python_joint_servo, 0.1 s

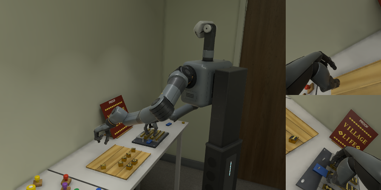R joints 34 18 -88 101 -4 -73 80, 379 129 872, 1 0 -100, 92 38 1, 33, tips 17 21 124, 26 72 125, 6 71 124, -13 42 60. L joints -44 63 5 118 14 -45 73, 366 531 933, 3 1 -100, -79 -61 -3, 16, tips 16 -24 123, 25 -68 125, 6 -44 75, -13 -40 66. Torso joints 789. Base. Camera -853 1256 1613, 73 -62 -27, -64 -77 2
right.servo_j([0.599, 0.321, -1.536, 1.764, -0.061, -1.269, 1.391])
right.gripper.move(0.033)
right.move_thumb(0.017, 0.021, 0.124)
right.move_index(0.026, 0.072, 0.125)
right.move_middle(0.006, 0.071, 0.124)
right.move_ring(-0.013, 0.042, 0.060)
left.servo_j([-0.767, 1.093, 0.081, 2.060, 0.247, -0.792, 1.268])
left.gripper.move(0.016)
left.move_thumb(0.016, -0.024, 0.123)
left.move_index(0.025, -0.068, 0.125)
left.move_middle(0.006, -0.044, 0.075)
left.move_ring(-0.013, -0.040, 0.066)
torso.move(0.789)
base.move(0.000, 0.000, 0.000)

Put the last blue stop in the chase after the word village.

right.servo_j([0.600, 0.467, -1.505, 1.852, -0.037, -1.228, 1.382])
right.gripper.move(0.037)
right.move_thumb(0.017, 0.020, 0.124)
right.move_index(0.026, 0.074, 0.125)
right.move_middle(0.006, 0.073, 0.124)
right.move_ring(-0.013, 0.041, 0.065)
left.servo_j([-0.767, 1.094, 0.081, 2.061, 0.247, -0.792, 1.268])
left.move_index(0.025, -0.069, 0.125)
left.move_middle(0.006, -0.044, 0.074)
